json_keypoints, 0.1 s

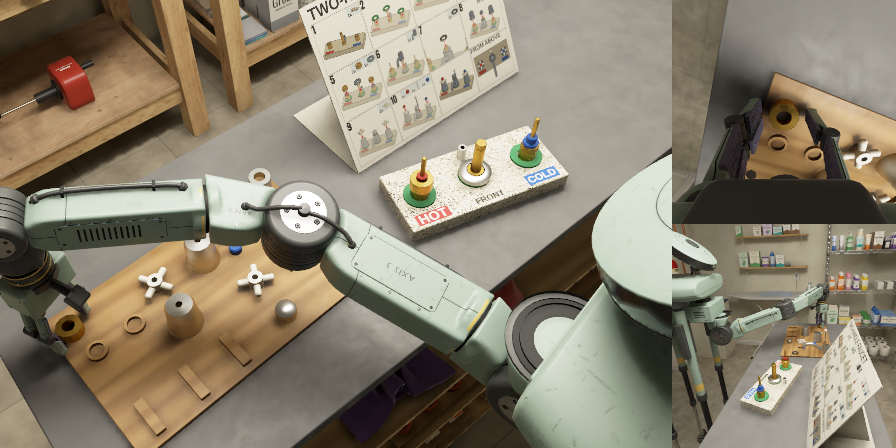R 810 333 36, 0 -1 -100, 26 -97 1, 56. Base. Camera 172 435 943, 40 -44 -80, -75 -66 -1
{"arm": {"points": [809.6, 333.8, 156.4, 799.8, 369.7, 36.2, 819.4, 296.4, 36.6]}, "base": [0.0, 0.0, 0.000]}

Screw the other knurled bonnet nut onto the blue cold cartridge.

{"arm": {"points": [809.7, 333.2, 153.7, 803.3, 356.4, 33.6, 816.0, 308.9, 33.8]}, "base": [-0.1, -0.1, 0.000]}
